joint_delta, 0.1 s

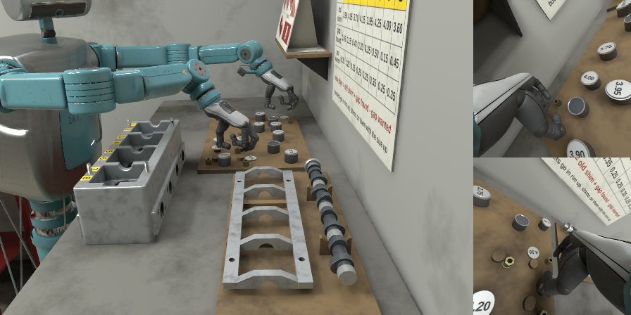R joints 107 23 -96 86 55 -82 87, 649 -123 45, 3 -1 -100, 94 -34 3, 22, tips 16 21 107, 17 73 108, 6 44 74. L joints 98 28 -77 51 75 -57 9, 749 233 53, 3 -1 -100, -96 26 -3, 23, tips 16 -20 106, 17 -73 107, 6 -44 74. Torso joints 204. Base. Camera 803 -1099 430, -15 92 -38, 99 14 -4

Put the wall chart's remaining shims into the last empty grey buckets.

R489433501409499469541499t500500500i500500500m500500500 L513525468489485508565499t500500500i500500500m500500500 B500500500
